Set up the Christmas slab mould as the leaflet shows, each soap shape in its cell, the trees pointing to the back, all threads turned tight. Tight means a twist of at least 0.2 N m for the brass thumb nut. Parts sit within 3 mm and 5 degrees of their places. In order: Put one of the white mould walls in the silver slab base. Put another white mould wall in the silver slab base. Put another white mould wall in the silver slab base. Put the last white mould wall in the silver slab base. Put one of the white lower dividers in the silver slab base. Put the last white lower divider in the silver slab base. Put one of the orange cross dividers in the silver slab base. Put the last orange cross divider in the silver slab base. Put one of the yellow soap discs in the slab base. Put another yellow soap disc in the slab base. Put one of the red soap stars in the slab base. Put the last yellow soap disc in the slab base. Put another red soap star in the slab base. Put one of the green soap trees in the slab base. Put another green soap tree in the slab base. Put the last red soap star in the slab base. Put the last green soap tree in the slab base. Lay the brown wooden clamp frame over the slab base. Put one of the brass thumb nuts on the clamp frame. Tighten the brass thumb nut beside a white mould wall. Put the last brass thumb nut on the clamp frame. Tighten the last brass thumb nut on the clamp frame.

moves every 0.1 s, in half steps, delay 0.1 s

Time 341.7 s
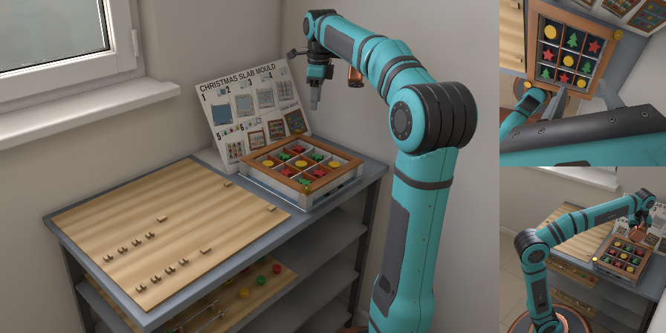C530 R549629564501600500525500597059

done
